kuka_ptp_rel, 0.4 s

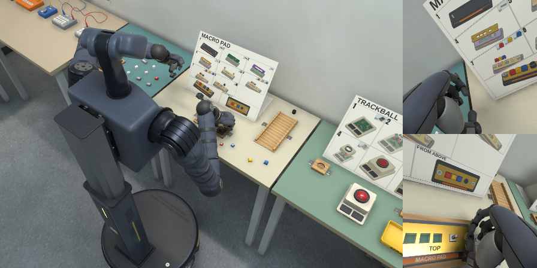R joints 9 15 -33 121 -16 -103 59, 446 -157 21, 0 1 -100, 86 -51 0, 3, tips 16 33 106, 20 59 108, 7 43 67, -10 40 60, -21 40 54. L joints 71 50 -84 116 39 -79 79, 536 190 113, 1 0 -100, -99 -15 -1, 17, tips 17 -24 106, 17 -70 108, 6 -43 74, -10 -40 66, -21 -39 59. Torso joints 697. Base. Camera -413 -671 1236, 50 37 -78, 59 -80 -1

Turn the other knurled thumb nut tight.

R: PTP_REL {A1 0.27, A2 -1.51, A3 -0.22, A4 -0.63, A5 -2.26, A6 -2.00, A7 2.02}
R: GRIP(0.0)
R: SET_thumb({thumb_x -0.1, thumb_y -3.6, thumb_z 1.7})
R: SET_index({index_x -1.4, index_y 3.9, index_z 2.5})
R: SET_middle({middle_x 0.0, middle_y 0.6, middle_z -2.8})
R: SET_ring({ring_x 0.1, ring_y 0.8, ring_z -2.7})
R: SET_little({little_x -0.3, little_y 1.0, little_z -2.3})
L: PTP_REL {A1 -0.03, A2 0.17, A3 0.02, A4 0.07, A5 0.01, A6 0.13, A7 -0.03}
